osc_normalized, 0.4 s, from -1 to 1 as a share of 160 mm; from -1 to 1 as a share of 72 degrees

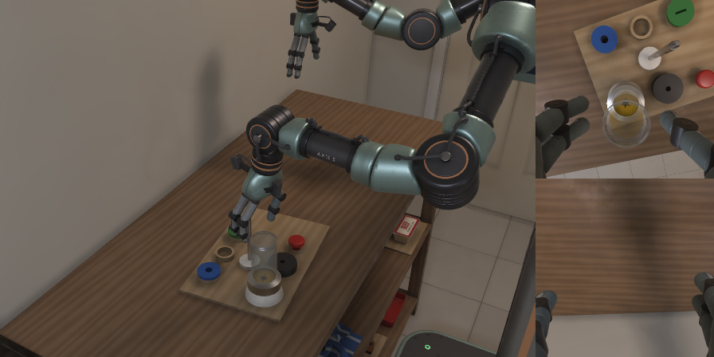R 614 -86 307, 0 0 -100, 0 100 0, 126, tips 0 -75 146, 12 74 147, -12 74 147. L 449 485 192, 16 -3 -99, -27 -96 -1, 67, tips 0 43 145, 12 -42 146, -12 -42 146. Base. Camera -33 1335 928, 40 -74 -54, -88 -47 0

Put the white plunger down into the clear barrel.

[0.000, 0.000, 0.000, 0.000, 0.000, 0.000, -1.00, 0.000, 0.000, 0.000, 0.000, 0.000, 0.000, 0.000, 0.000, 0.000, 0.160, -0.024, 0.082, -0.070, -0.192, -0.065, 0.39, 0.000, -0.043, 0.001, 0.000, 0.033, 0.001, 0.000, 0.033, 0.001, 0.000, 0.000, 0.000]
